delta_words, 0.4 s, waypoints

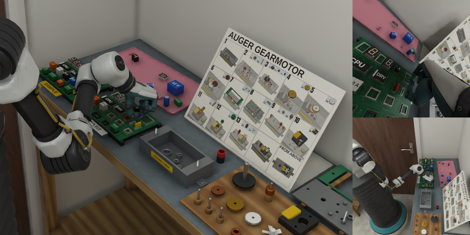R -37 1004 1406, 8 99 -10, 80 0 60, 6, tips 18 32 106, 18 61 108, 6 45 64, -10 42 57, -22 41 52. Base. Camera 1039, 4 58 81, 100 -6 0

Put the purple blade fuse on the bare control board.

R left 71 up 27 away 32 tipaway 9 ccw 2 tipright 6 close 3t499501500i500496498m500500500r500500500l501499501 B500500500
